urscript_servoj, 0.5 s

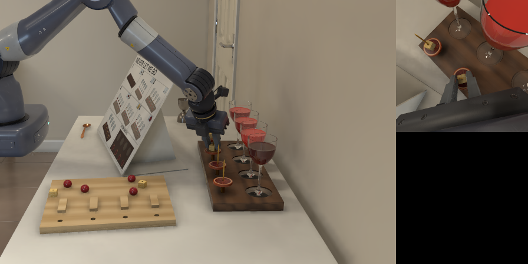R joints 14 64 63 39 50 82, 664 -39 892, 26 43 -86, 86 -51 0, 20. Torso joints 570. Base. Camera 500 -1331 1348, 9 95 -31, 100 -8 3
servoj([0.2434, 1.1123, 1.1082, 0.6772, 0.8799, 1.4285])
rq_move(208)
set_torso([0.570])
set_base([0.000, 0.000, 0.0000])

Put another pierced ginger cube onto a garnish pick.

servoj([0.3089, 1.0610, 1.1560, 0.6635, 0.9143, 1.3818])
rq_move(178)
